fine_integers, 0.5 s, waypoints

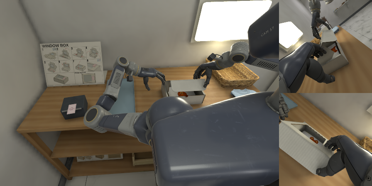R 481 -76 934, -10 19 -98, 98 20 -6, 77, tips 15 1 124, 21 92 126, 4 93 125, -12 92 121, -27 91 108. L 492 174 908, 1 -41 -91, -2 91 -41, 76, tips 15 -1 125, 21 -92 126, 4 -92 125, -12 -93 122, -28 -93 108. Base. Camera -138 299 1400, 76 -3 -65, -6 -100 -2
48055,-7573,93391,-18694,-22657,-1225,7660,1474,124,12428,2095,9225,12560,384,9342,12531,-1218,9237,12142,-2714,9146,10836,49227,17437,90840,-369,30652,-6519,7599,1505,-104,12452,2109,-9191,12557,395,-9214,12523,-1232,-9253,12172,-2780,-9255,10804,0,0,0

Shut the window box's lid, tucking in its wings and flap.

48078,-7650,93309,-18688,-22632,-1194,7494,1478,172,12393,2093,9197,12485,385,9055,12606,-1215,9256,12141,-2786,9437,10711,49218,15613,84798,-393,30660,-6516,7578,1511,-96,12451,2105,-9212,12555,399,-9235,12524,-1227,-9274,12171,-2806,-9393,10790,3,0,0
